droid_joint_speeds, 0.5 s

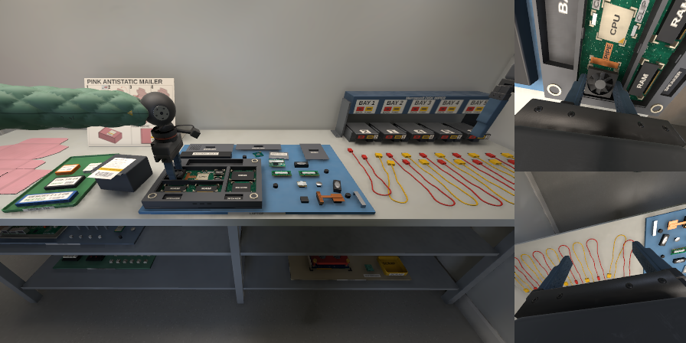R joints 6 110 16 119 -62 98 -148, 524 -511 1104, 0 0 -100, 0 100 0, 110. L joints 119 54 -117 116 -77 80 -33, 685 268 892, 0 0 -100, -100 0 0, 47. Torso joints 479. Head 0 33. Camera 147 -1 1257, 83 0 -56, 0 -100 0

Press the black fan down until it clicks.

[0.00, 0.00, 0.00, 0.00, 0.00, 0.00, 0.00, 0.00, 0.01, 0.00, 0.01, 0.00, 0.02, 0.02, 0.00, 0.54, 0.000, 0.00, 0.00]
